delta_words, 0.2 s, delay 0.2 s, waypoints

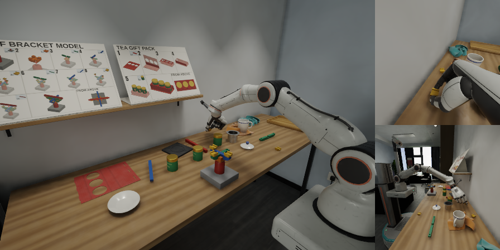R 162 483 1272, -35 86 36, 71 0 70, 10, tips 22 43 177, 22 86 178, 9 63 93, -14 59 83, -31 58 75. Base. Camera 536, 0 34 94, 100 1 0

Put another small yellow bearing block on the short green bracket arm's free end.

R right 1 up 19 near 20 ccw 5 close 10t500506499i500495498m500500500r500501500l501500500 B500500500
